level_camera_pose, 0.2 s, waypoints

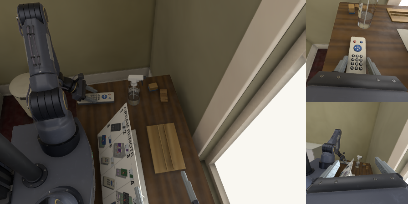R 64 582 144, -26 10 96, 93 -22 28, 110. L -241 1033 714, 71 70 10, 13 0 -99, 57. Base. Camera 1069, 6 83 56, 100 -7 0
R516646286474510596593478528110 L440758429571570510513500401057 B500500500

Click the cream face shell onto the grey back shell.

L440758429570571509512500401063
